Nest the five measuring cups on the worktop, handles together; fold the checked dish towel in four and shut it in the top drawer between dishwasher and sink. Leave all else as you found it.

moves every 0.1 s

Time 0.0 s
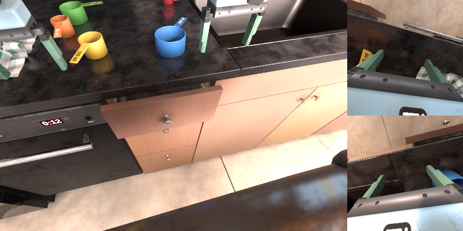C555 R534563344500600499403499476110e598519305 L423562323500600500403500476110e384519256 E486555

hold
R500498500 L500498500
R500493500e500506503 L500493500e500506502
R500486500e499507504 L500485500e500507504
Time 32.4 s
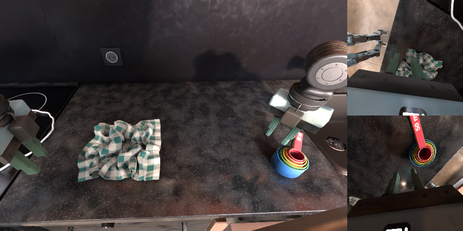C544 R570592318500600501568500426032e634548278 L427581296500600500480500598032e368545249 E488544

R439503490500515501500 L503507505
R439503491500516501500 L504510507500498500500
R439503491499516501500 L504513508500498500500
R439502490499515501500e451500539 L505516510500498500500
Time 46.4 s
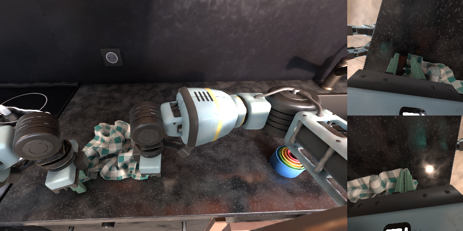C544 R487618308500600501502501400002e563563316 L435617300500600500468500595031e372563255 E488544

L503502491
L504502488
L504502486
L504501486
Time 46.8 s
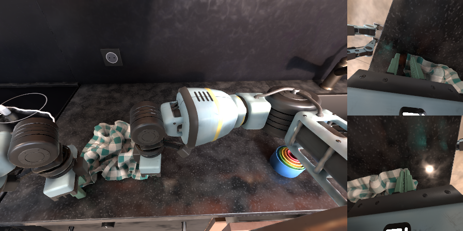C544 R487618308500600501502501400002e563563316 L436617296500600500467500595029e372563254 E488544

L504502486
L504502487
L504502488
L502502493
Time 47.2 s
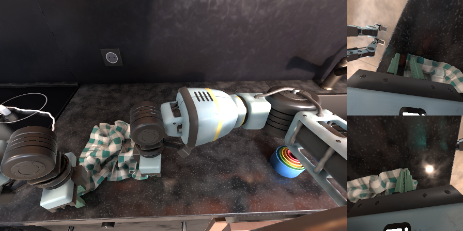C544 R487618308500600501502501400002e563563316 L438617290500600500467500595029e371564253 E488544

L501501497
hold
hold
L500495501
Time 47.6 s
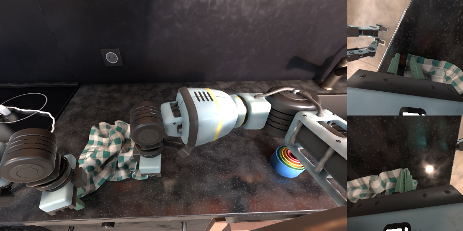C544 R487618308500600501502501400002e563563316 L438617289500600500468500595029e371564252 E488544

L499490504
L496490513
L493494521
L493496522
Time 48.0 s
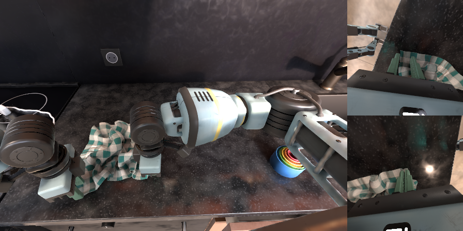C544 R487618308500600501502501400002e563563316 L436614295500600500468500595029e371562254 E488544

L494498518
L497499510
L499500503
hold
hold
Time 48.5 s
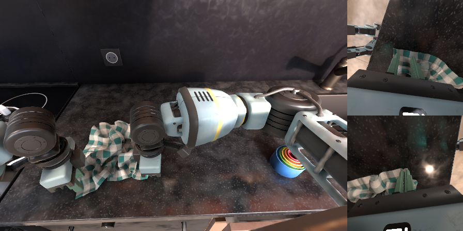C544 R487618308500600501502501400002e563563316 L435613299500600500468500595029e372562255 E488544

hold
L500502500
L501505498500499500500
L501507497500498500503
L501508497500497500500
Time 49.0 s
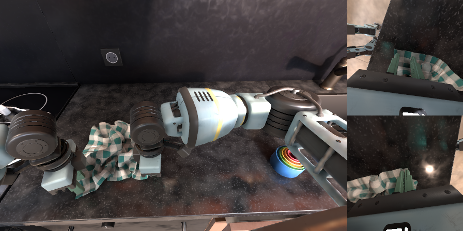C544 R487618308500600501502501400002e563563316 L436615298500600500466500594032e372563255 E488544

L501507497500497500500
L501507497500497500500
L501507498
L501505499500499500500
